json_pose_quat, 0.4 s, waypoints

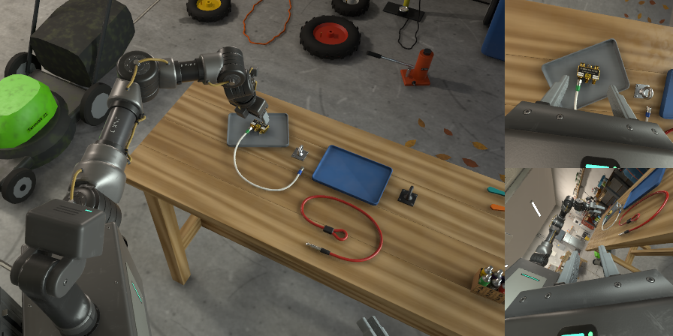R 587 -76 984, -18 98 0, 69 13 -71, 36. L 550 650 912, 30 24 -92, 63 -78 0, 72. Camera 249 -362 2046, 17 58 -80, 96 -29 -1
{"right": {"position": [0.587, -0.076, 0.984], "rotation": [0.676, -0.626, -0.328, -0.210], "gripper": 0.036}, "left": {"position": [0.550, 0.650, 0.912], "rotation": [0.064, -0.925, -0.328, -0.183], "gripper": 0.072}}

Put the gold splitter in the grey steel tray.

{"left": {"position": [0.537, 0.640, 0.960], "rotation": [0.065, -0.925, -0.328, -0.182]}}
